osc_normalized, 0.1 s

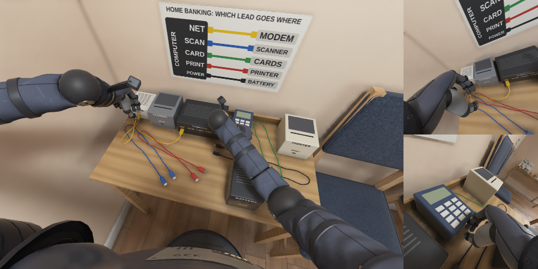R 568 -84 56, 19 3 -98, 17 -99 0, 5, tips 15 36 125, 23 56 125, 6 57 125, -10 41 66, -21 39 60. L 480 292 258, 4 -13 -99, -96 -27 0, 24, tips 15 -27 124, 24 -66 125, 7 -66 125, -10 -40 66, -21 -39 60. Base. Head 9 54. Camera 120 11 685, 58 9 -81, 15 -99 0

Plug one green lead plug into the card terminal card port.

[0.026, 0.000, 0.000, 0.000, 0.000, 0.000, 0.87, 0.000, 0.000, 0.000, -0.001, 0.008, 0.001, 0.000, 0.000, 0.000, 0.000, 0.000, 0.000, 0.000, 0.000, 0.000, 0.000, 0.000, 0.000, 0.000, 0.000, 0.000, 0.51, 0.000, 0.000, 0.000, 0.000, 0.000, 0.000, 0.000, 0.000, 0.000, 0.000, 0.000, 0.000, 0.000, 0.000, 0.000, 0.000, 0.000, 0.000, 0.000, 0.000]
